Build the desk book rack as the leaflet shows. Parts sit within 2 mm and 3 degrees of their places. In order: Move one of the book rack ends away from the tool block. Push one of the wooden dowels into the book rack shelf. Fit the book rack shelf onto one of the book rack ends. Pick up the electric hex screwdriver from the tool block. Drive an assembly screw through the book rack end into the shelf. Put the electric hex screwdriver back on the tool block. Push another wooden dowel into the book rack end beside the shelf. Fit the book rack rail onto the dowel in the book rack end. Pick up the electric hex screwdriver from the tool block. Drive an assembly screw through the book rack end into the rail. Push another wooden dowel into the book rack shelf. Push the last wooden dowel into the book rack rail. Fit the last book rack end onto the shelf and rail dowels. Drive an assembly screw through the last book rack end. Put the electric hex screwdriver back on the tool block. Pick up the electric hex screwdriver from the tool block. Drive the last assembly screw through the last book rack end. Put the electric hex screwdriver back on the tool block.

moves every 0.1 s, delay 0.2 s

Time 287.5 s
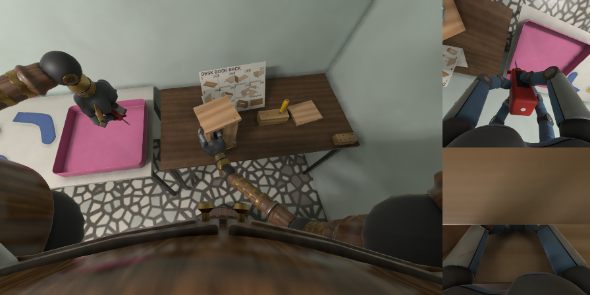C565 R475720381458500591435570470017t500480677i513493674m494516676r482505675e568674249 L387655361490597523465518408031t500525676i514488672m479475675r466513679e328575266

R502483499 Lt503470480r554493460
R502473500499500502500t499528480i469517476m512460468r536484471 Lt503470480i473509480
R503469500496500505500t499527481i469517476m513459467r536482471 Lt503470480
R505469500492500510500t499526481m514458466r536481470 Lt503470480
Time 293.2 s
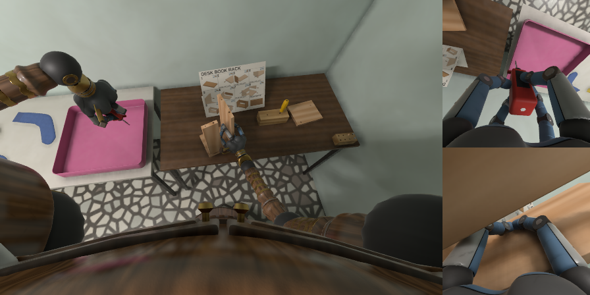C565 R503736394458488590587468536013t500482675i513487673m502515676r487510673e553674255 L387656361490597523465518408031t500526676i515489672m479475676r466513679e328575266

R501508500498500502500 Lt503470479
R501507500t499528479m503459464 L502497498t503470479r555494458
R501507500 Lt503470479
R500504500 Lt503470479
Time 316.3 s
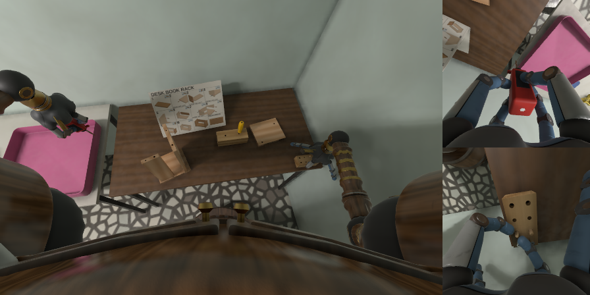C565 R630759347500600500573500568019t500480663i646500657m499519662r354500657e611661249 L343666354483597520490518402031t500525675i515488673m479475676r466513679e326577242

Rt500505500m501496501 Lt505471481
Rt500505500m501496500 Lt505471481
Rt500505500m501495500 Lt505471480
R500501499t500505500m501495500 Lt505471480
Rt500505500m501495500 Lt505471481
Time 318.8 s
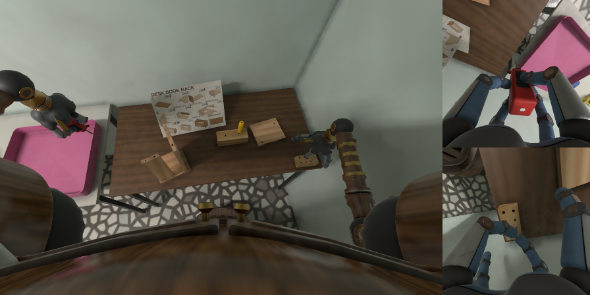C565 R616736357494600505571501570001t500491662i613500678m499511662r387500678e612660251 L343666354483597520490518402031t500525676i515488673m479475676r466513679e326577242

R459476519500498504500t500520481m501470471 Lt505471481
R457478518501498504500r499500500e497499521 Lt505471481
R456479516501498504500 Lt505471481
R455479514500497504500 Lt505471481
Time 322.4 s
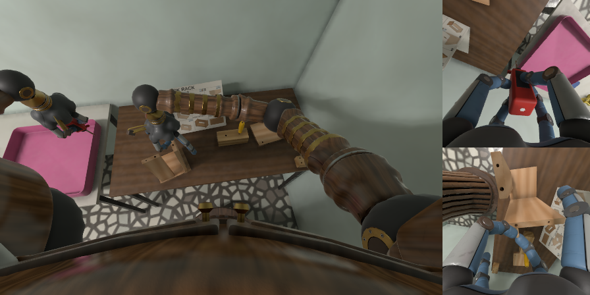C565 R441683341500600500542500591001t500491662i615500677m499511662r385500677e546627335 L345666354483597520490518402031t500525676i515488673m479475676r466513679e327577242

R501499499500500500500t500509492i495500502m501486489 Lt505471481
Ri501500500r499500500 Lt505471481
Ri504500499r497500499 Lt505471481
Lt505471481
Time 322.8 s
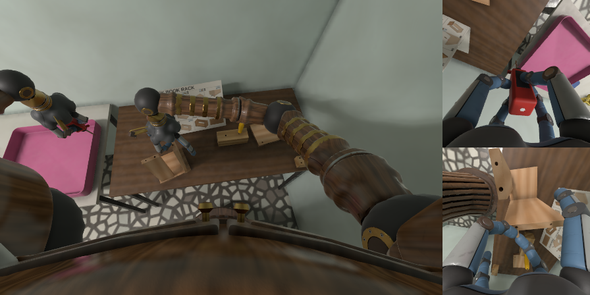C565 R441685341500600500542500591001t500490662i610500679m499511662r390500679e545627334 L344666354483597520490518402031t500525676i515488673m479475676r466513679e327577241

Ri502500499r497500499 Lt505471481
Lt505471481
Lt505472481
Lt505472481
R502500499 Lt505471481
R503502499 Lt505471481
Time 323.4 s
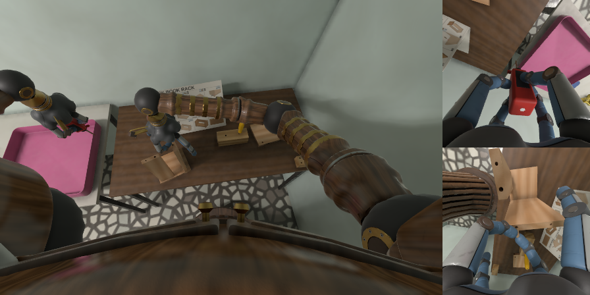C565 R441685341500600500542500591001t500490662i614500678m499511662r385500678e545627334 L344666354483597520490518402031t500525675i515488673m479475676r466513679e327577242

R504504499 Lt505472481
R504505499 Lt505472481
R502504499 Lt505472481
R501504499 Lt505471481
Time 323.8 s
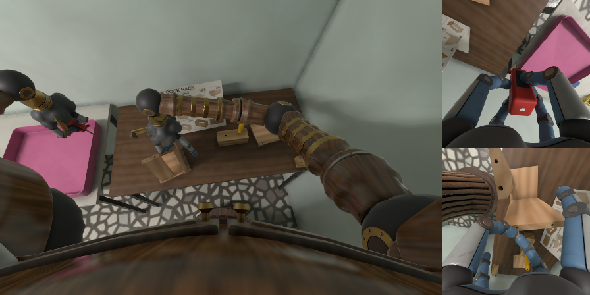C565 R442687341500600500542500591001t500490662i614500678m499511662r385500678e546628334 L344666354483597520490518402031t500525675i515488673m479475676r466513679e327577242

R501503499 Lt505472481
R501501499 Lt505472481
Rt500512490i501500499m501483487r499500499 Lt505472481
Rt500514488m501480483 Lt505472482
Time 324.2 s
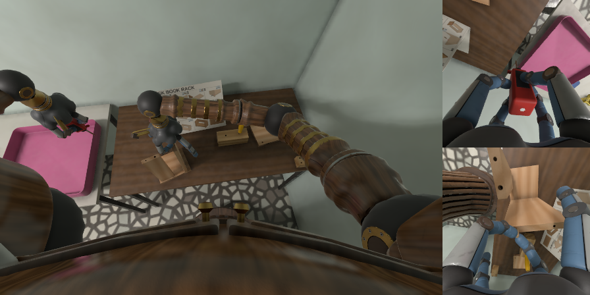C565 R442688341500600500542500591001t500490662i614500678m499511662r385500678e546629333 L344666354483597520490518402031t500525675i515488673m479475676r466513679e327577242

Rt500516486m501477480 Lt505472482
R501501499t500519483m501473475 Lt505472482
R501504499t500521480m501470471 Lt505472481
R501506499 Lt505472482
R501508499 Lt505472482
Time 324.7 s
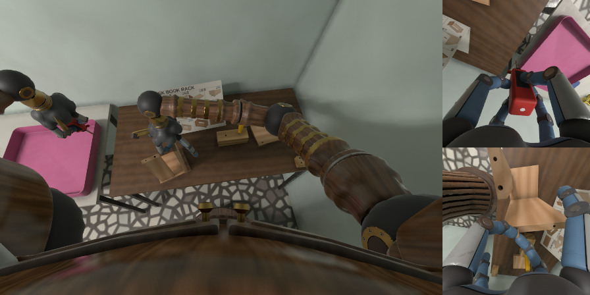C565 R442688341500600500542500591001t500490662i615500677m499511662r384500677e546629333 L344666354483597520490518402031t500525676i515488673m479475676r466513679e327577242

R501510499 Lt505472482
R501511499 Lt505472482
R501512499t500520481m501470470 Lt505472482
Lt505472482
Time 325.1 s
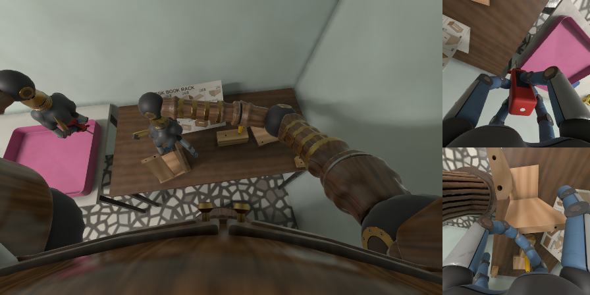C565 R442690341500600501542500591002t500490661i615500677m499511661r384500677e546630333 L344666354483597520490518402031t500525676i515488673m479475676r466513679e326577242

Lt505472482
Lt505472482
Lt505472482
Lt505472482
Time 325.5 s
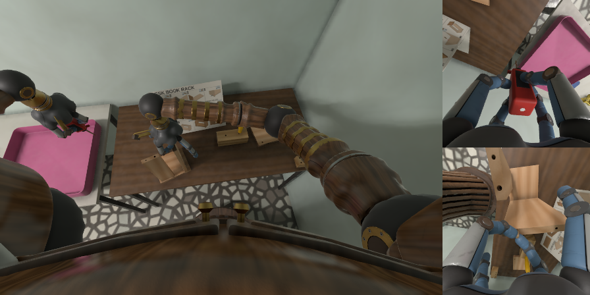C565 R442691341499600501542500591002t500490661i615500677m499512661r384500677e546630333 L344666354483597520490518402031t500525676i515488673m479475676r466513679e326577243

Lt505472482
R501506499 Lt505472482
R501503499 Lt505472482
R501500499 Lt505472482
R501498499t500515488m501477481 Lt505472482
Rt500504497m500492495 Lt505472482
Rt500499500m500500499 Lt505472482
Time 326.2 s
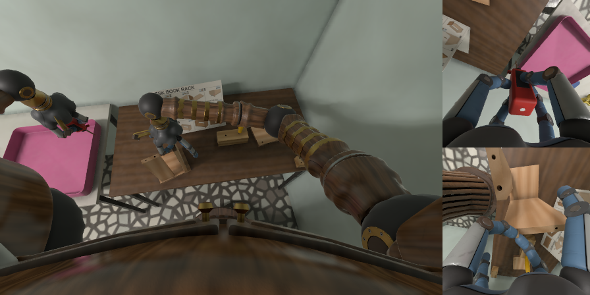C565 R442690341500600500542500591001t500490661i615500677m499511661r384500677e546630332 L344666354483597520490518402031t500525676i515488673m479475676r466513679e327577242

Rt500498499m500501499 Lt505472482
Rt500498499m500502499 Lt505472482
R501499499t500498499m500502499 Lt505472482
Rt500496500i502500499m500504500r498500499e497495503 Lt505472482
Rt500497500 Lt505472482
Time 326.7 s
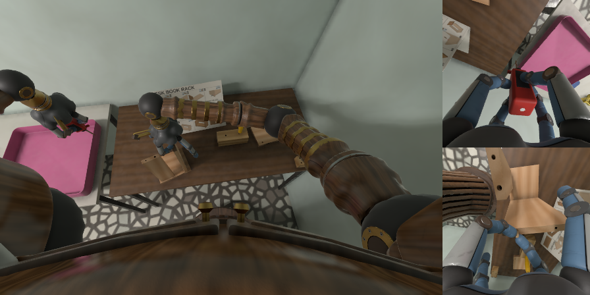C565 R442690341500600500542500591006t500487661i615500677m499513661r384500677e546630332 L344666354483597520490518402031t500525676i515488673m479475676r466513679e327577242

R501498499t500498501i514500493m501502501r486500493 Lt505472482
R502494498t500498501i520500489m501501501r483500491 Lt505472482
R502490498i517500490m501501501r483500490 Lt505472482
R501489499t500499501i514500490r485500489 Lt505472482
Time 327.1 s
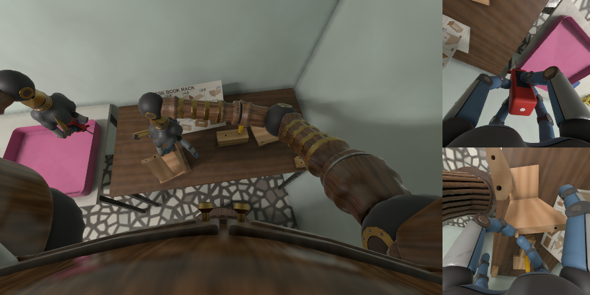C565 R442690341500600500542500591013t500484662i624500673m499516661r376500673e546629333 L344666354483597520490518402031t500525676i515488673m479475676r466513679e327577242

R501490499i511500492m500501501r488500491 Lt505472482
R501494499i508500493r492500493 Lt505472482
Ri504500496 Lt505472482
R501499499i502500498r499500499 Lt505472482
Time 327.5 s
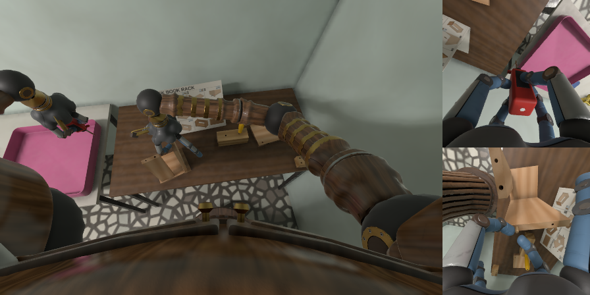C565 R442685341500600500542500591015t500482663i643500660m500517662r356500660e546628334 L344666354483597520490518402031t500525676i515488673m479475676r466513679e327577242

Rt500503500m500497500 Lt505472482
Rt500505500m500495500 Lt505472482
Rt500505500 Lt505472482
Rt500505500m500495500 Lt505472482
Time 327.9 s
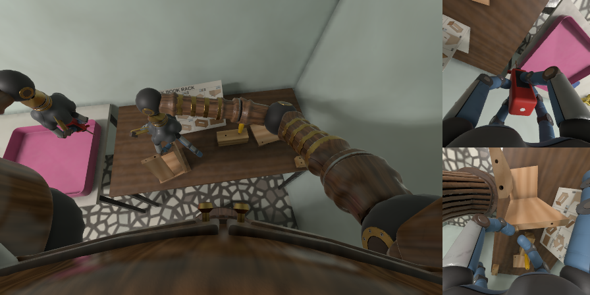C565 R442685341500600500542500591012t500484663i646500657m500516663r357500660e546628334 L344666354483597520490518402031t500525676i515488673m479475676r466513679e327577242

Rt500505500m500495500 Lt505472482
Rt500505500m500495500 Lt505472482m512540474
R502500499t500502500m500498500 Lt505472482
R502503499t500506495i497500503m500490493r500500499 Lt505472482
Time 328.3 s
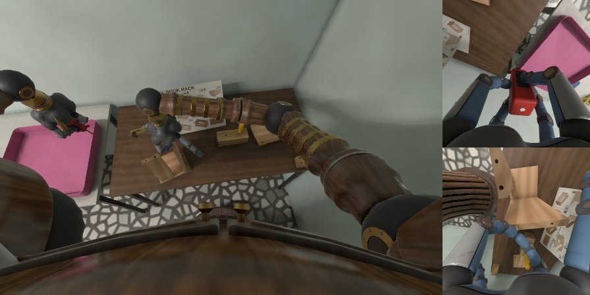C565 R442685341500600500542500591000t500491663i646500657m500510663r356500660e546628334 L344666354483597520490518402031t500525676i515488673m479475676r466513679e327577242

R501507499t500508493i492500506m500487490r506500505 Lt505472482
R501510499t500509492i492500506m500485488r510500508 Lt505472482
R501511498t500505497i492500506m500492495r512500509 Lt505472482
R502515498t500513491i492500506m500481484r505500503 Lt505472482
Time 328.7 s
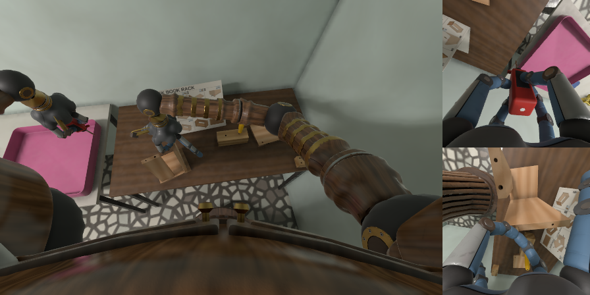C565 R442687341500600500542500591000t500493661i640500662m500507661r362500665e546629333 L344666354483597520490518402031t500525676i515488673m479475676r466513679e327577242

R502520498t500519483i492500505m500471472 Lt505472482
R502522498t500520483i492500505m500470471r499500499e498504497 Lt505472482
R502521498t500519485i492500505m500471473r497500498 Lt505472482
R502519499t500518487i492500505m500471475 Lt505472482
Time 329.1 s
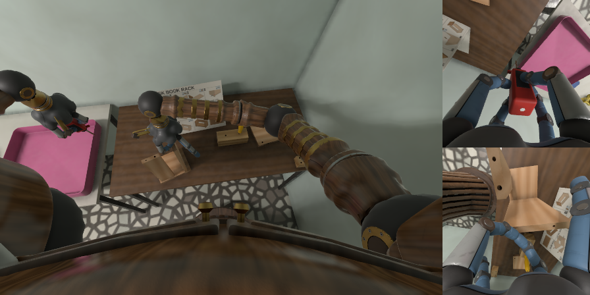C565 R442690342499600501542500591000t500495658i630500669m500507658r374500673e546629334 L344666354483597520490518402031t500525676i515488673m479475676r466513679e326577243

Ri492500504 Lt505472482
Rt500500505i521500485m501500505r480500484 Lt505472482
Lt505472482r556493456
R502515499t500491505m500508505r482500486 Lt505472482
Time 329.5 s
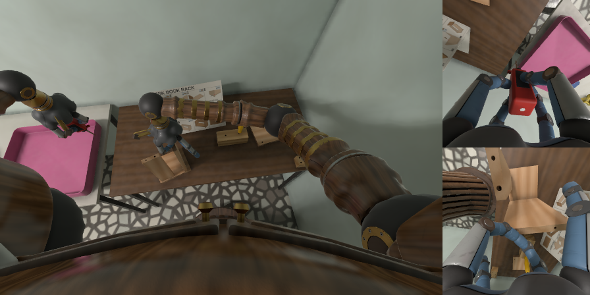C564 R441690342499600501542500591000t500494657i622500674m499507658r373500672e546629334 L344666355483597520490518402031t500525676i515488673m479475676r466513679e326577244

R502508499t500488505m501511505r488500490 Lt505472482
R502497499t500489506m501512506r493500493 Lt505472482
R502478498t500491506m501513508r498500498 Lt505472482
R502464497t500496503m500506504e495485510 Lt505472482
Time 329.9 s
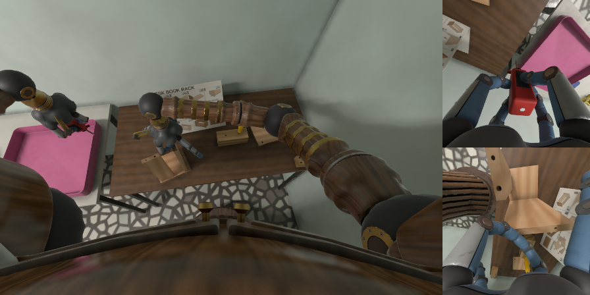C565 R442690342500600501542500591001t500489657i645500658m500510657r355500658e546629334 L344666355483597520490518402031t500525676i515488673m479475676r466513679e327577243

R502466497m500501501e495483511 Lt505472482
R501477497m500499499e495482511 Lt505472482m511540474
R501489498m500498499e496487508 Lt505472482
Lt505472482
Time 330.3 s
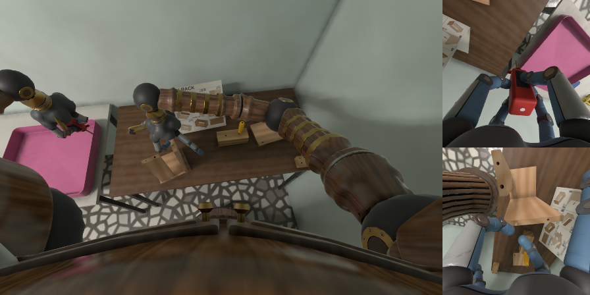C565 R442678341500600500542500591018t500482663i645500658m500519664r354500657e546623337 L344665354483597520490518402031t500525676i515488673m479475676r466513679e327577241

Lt505472482
Lt505472482
Lt505472482
Lt505472482
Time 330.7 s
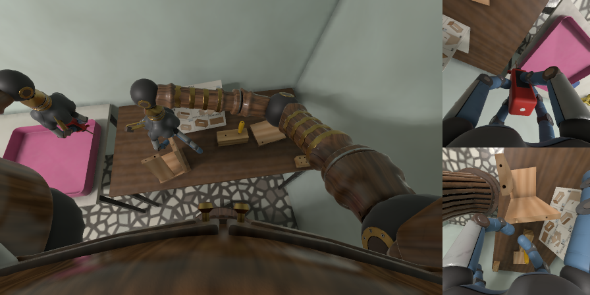C565 R442676341500600500542500591016t500482663i645500658m500518663r354500657e546622338 L344666354483597520490518402031t500525676i515488673m479475676r466513679e327577242

R502499498 Lt505472482
Lt505472482
R502499499 Lt505472482
Lt505472482
Lt505472482
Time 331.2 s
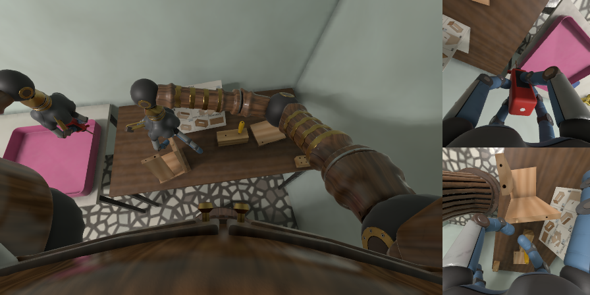C565 R442676341500600500542500591016t500482663i645500658m500518663r354500657e546622338 L344666354483597520490518402031t500525676i515488673m479475676r466513679e327577242

Rm500501500 Lt505472482
R506498500500500502500t500498500m500502500 Lt505472482
R514496504500501506500 Lt505472482
R526496509498502510500 Lt505472482
R537496513497503513500 Lt505472482
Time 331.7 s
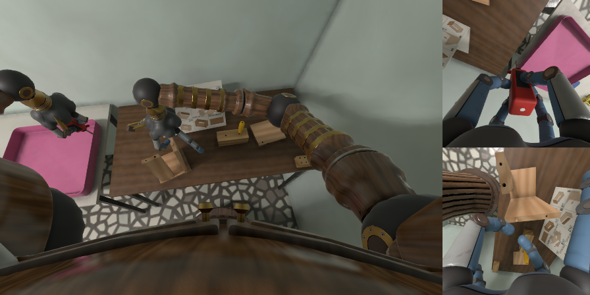C565 R445675342496600500542502591019t500480663i645500658m500519663r354500657e551624337 L345666354484597520490518402031t500525676i515488673m479475676r466513679e327577242

R546498515496504513500e560521481 Lt505472482
R550501515494505512500e558519476 Lt505472482
R551505515493506509500e551518472 Lt505472482
R551508514493507506500e543516472 Lt505472482
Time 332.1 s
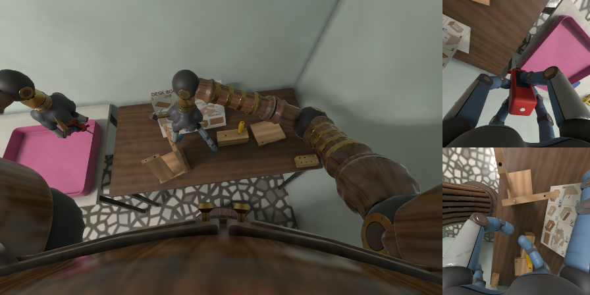C565 R462675349476597495546516587020t500480663i645500658m500519663r354500658e577634328 L344665354483597520490518402031t500525676i515488673m479475676r466513679e326577241

R551510512494507504500e537513473 Lt505472482
R551511511494506502500e533510475 Lt505472482
R551513511494506500500e528506478 Lt505472482
R551514510494506499500e525504480 Lt505472482
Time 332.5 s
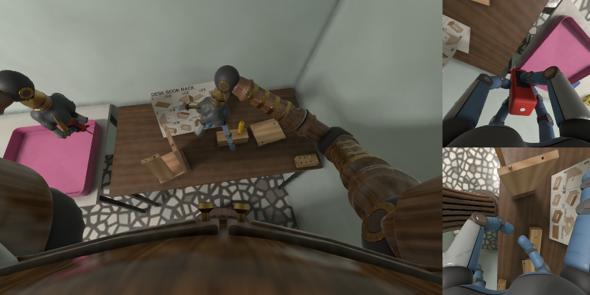C565 R484679355468594489553528580020t500480663i645500658m500519663r354500658e596641314 L344666354484597520490518402031t500525676i515488673m479475676r466513679e326577241

R551515509495505498500e523503481 Lt505472482
R551516508495505498500e521501483 Lt505472482
R550517507495505497500e520499485 Lt505472482
R550518506496505496500e518498487 Lt505472482
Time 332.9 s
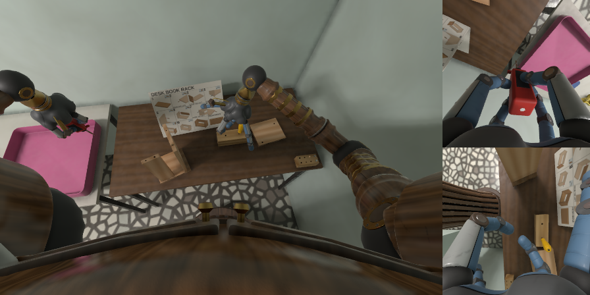C565 R507686359467593484560534573020t500480663i645500658m500519663r354500658e607643304 L344666354483597520490518402031t500525676i515488673m479475676r466513679e326577241

R549519506496504496500e517498488 Lt505472482
R549519505496504496500e515497489 Lt505472482
R550519505497504495500e515496489 Lt505472482
R550519504498504494500e514495490 Lt505472482
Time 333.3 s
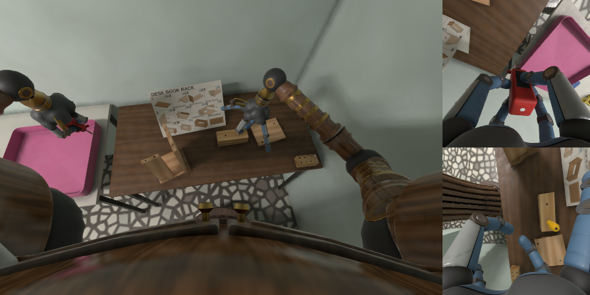C565 R528694362470593480566535566020t500480663i645500658m500519663r354500658e616642297 L344666354483597520490518402031t500525676i515488673m479475676r466513679e326577241

R549520503498503494500e514495491 Lt505472482
R548521502498503495500e513495492 Lt505472482
R548522501498502495500e512495492 Lt505472482
R548522500499502495500e511495492 Lt505472482
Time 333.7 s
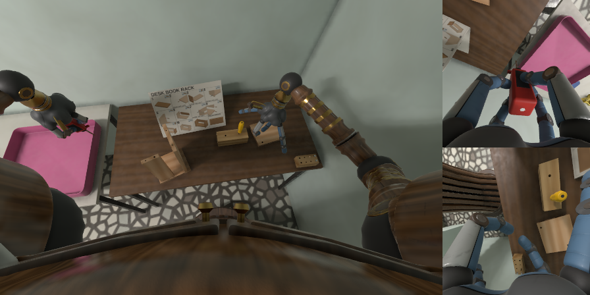C565 R553705364477595477573532561020t500480663i645500658m500519663r354500658e622641291 L344666354483597520490518402031t500525676i515488673m479475676r466513679e326577242

R548522500500502494500e511495491 Lt505472482
R548522499500502494500e511495492 Lt505472482
R547522498501501495500e510496491 Lt505472482
R547523497502500495500e510497489 Lt505472482
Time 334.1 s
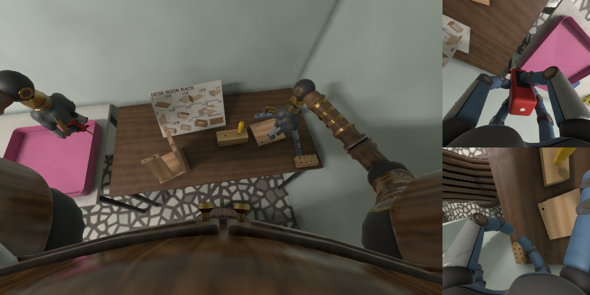C565 R571714364483596477577527558020t500480663i645500658m500519663r354500658e628639286 L343666354483597520490518402031t500525676i515488673m479475676r466513679e326577242

R547524496502500495500e509497488 Lt505472482
R547524494503500495500e509498487 Lt505472482
R547524493504500495500e509498484 Lt505472482
R547524492505499495500e509499482 Lt505472482
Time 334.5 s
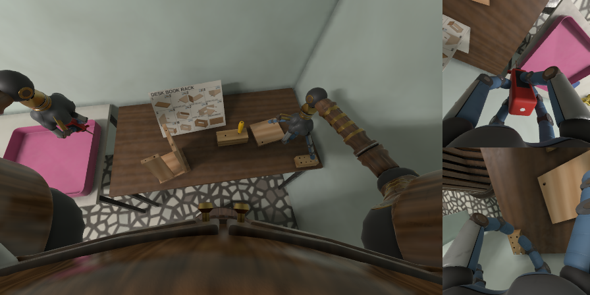C565 R592725363490597480578520559020t500480663i645500658m500519663r354500658e632638279 L343666354483597520490518402031t500525676i515488673m479475676r466513679e326577241

R546524490506498496500e508500479 Lt505472482
R545525488507497496500e508501475 Lt505472482
R543524487508496497500e507502473 Lt505472482
R541523486509496497500e506502471 Lt505472482
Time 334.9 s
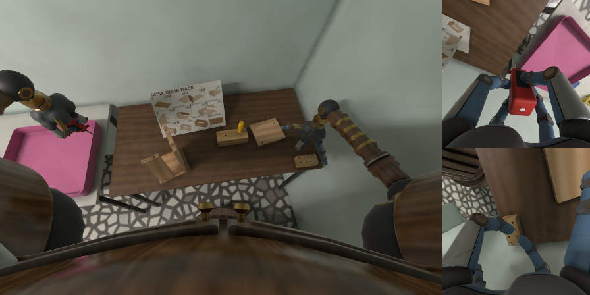C565 R613737360496599488577511563020t500480663i645500658m500519663r354500658e636638269 L343666354483597520490518402031t500525676i515488673m479475676r466513679e326577242

R533520487508496498500 Lt505472482
R523514489506496498500 Lt505472482
R513507493 Lt505472482
R505502497 Lt505472482
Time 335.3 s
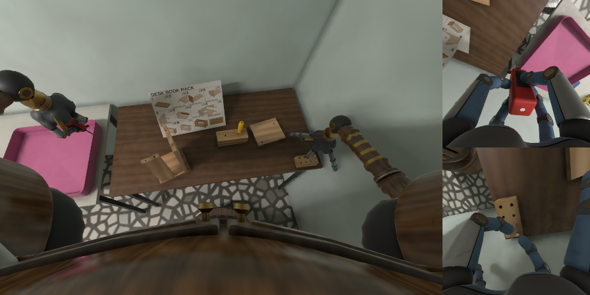C565 R627746355500600499573501568020t500480663i645500658m500519663r354500658e638639258 L343666354483597520490518402031t500525676i515488673m479475676r466513679e325577242

Lt505472482
Lt505472482i473510480r556493455
Lt505472482
Lt505472482
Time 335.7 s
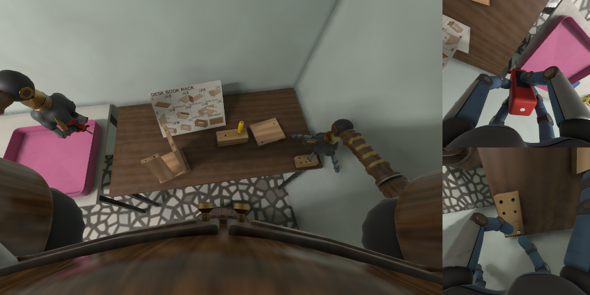C565 R629746355500600500573500568020t500480663i645500658m500519663r354500658e638639257 L343666354483597520490518402031t500525676i515488673m479475676r466513679e326577242

Lt505472482
Lt505472482
Lt505472482
Lt505472482
Lt505472482
Lt505472482
Lt505472482
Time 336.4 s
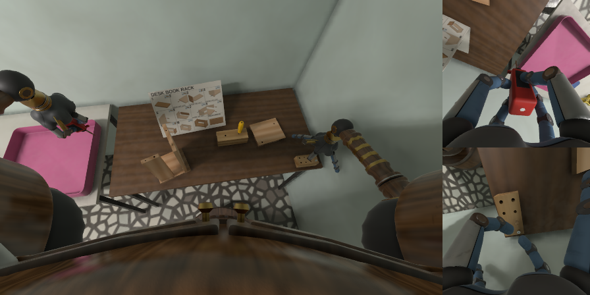C565 R629746355500600500573500568020t500480663i645500658m500519663r354500658e638639257 L343666354483597520490518402031t500525676i515488673m479475676r466513679e326577242

R500500500 Lt505472482
Lt505472482
Lt505472482
Lt505472482
Lt505472482
R500501499 Lt505472482
R501506499 Lt505472482
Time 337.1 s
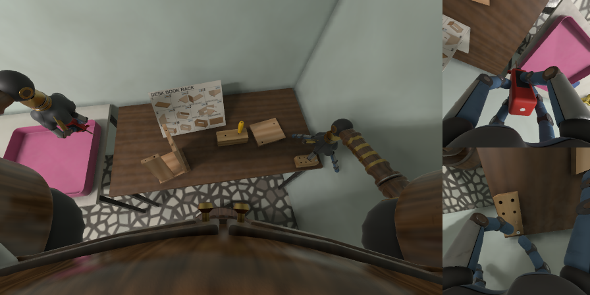C565 R628746355500600500573500568020t500480663i645500658m500519663r354500658e638639258 L343666354483597520490518402031t500525676i515488673m479475676r466513679e326577242

R501512499 Lt505472482
R501516499501500500500 Lt505472482
R501518500 Lt505472482
R500516499 Lt505472482
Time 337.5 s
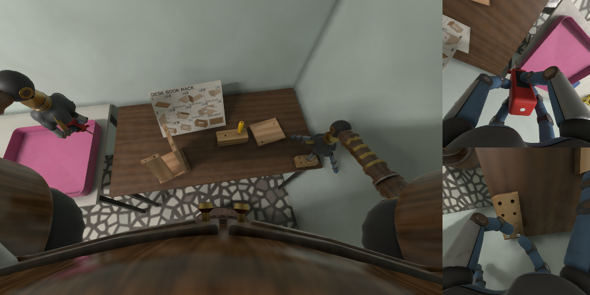C565 R629751355500600500573500568020t500480663i645500658m500519663r354500658e636641259 L343666354483597520490518402031t500525676i515488673m479475676r466513679e326577242

R500513499e497502506 Lt505472482
R501511499 Lt505472482
R501509499 Lt505472482
Lt505472482
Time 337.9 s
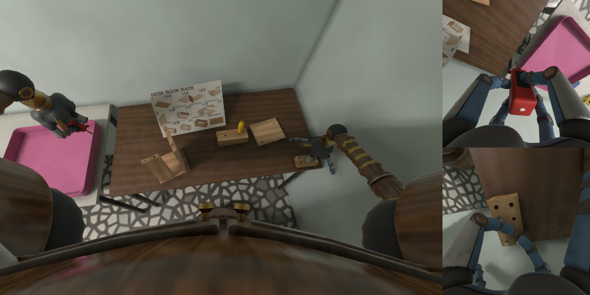C565 R629758355500600500573500568020t500480663i645500658m500519663r354500658e634642261 L343666354483597520490518402031t500525676i515488673m479475676r466513679e326577242

Lt505472482
R501500499 Lt505472482
Rt500505500m500495500 Lt505472482
Lt505472482
Rt500505500m500495500 Lt505472482i473509480
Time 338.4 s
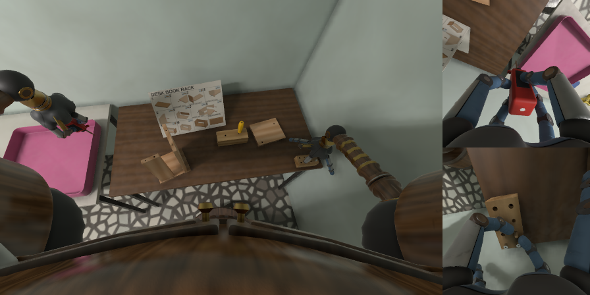C565 R629759355500600500573500568018t500481663i645500658m500519663r354500658e633643261 L343666354483597520490518402031t500525676i515488673m479475676r466513679e326577242

Rt500505500m500495500 Lt505472482
Rt500505500m500495500 Lt505472482
Rt500505500m500495500 Lt505472482
Rt500503497i499500501m500494495r501500501 Lt505472482
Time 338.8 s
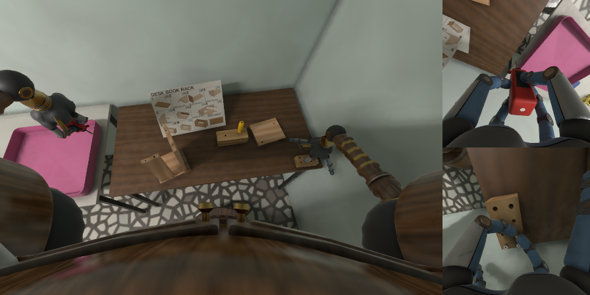C565 R629759355500600500573500568005t500488663i645500658m500513663r354500658e633643261 L343666354483597520490518402031t500525676i515488673m479475676r466513679e326577242

Rt500511489i495500504m500481483r506500505 Lt505472482
Rt500518481i492500506m500471470r507500506 Lt505472482
Rt500520481i492500506m500470470r508500506 Lt505472482
Rt500520482i492500506r508500506 Lt505472482
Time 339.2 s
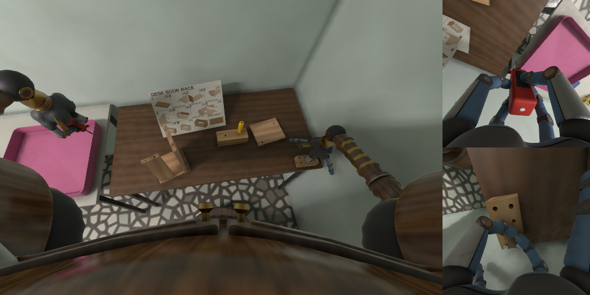C565 R629759355500600500573500568002t500490661i641500661m500511661r359500661e633643261 L343666354483597520490518402031t500525676i515488673m479475676r466513679e326577242

Ri492500505r508500506 Lt505472482
Ri492500505r508500505 Lt505472482
Ri492500505r508500505 Lt505472482
Ri493500504r508500505 Lt505472482
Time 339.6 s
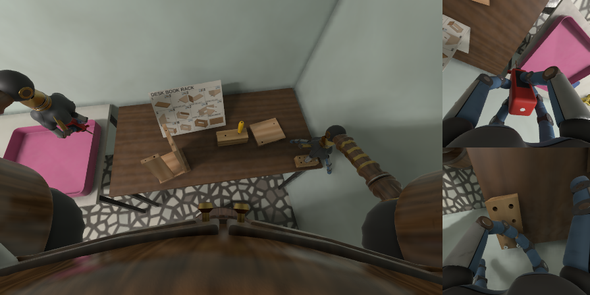C565 R629759355500600500573500568002t500490661i631500668m500511662r368500669e633643261 L343666354483597520490518402031t500525676i515488673m479475676r466513679e326577242

R501496499i493500504r508500505 Lt505472482
R501488499i494500504r508500504 Lt505472482
R499480499500499501500 Lt505472482
R495474499501498501500i494500503r504500502 Lt505472482
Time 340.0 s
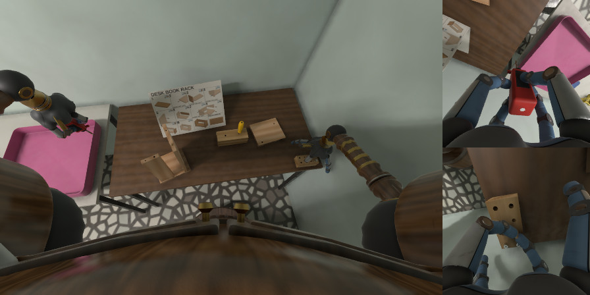C565 R629756355500600500573500568001t500490661i623500673m500511662r378500675e634642260 L343666354483597520490518402031t500525676i515488673m479475676r466513679e326577242

R485471497501497501500i494500503r504500502e509492492 Lt505472482
R472471495501494502500 Lt505472482
R463471495501491503500 Lt505472482
R459472495500492503500 Lt505472482
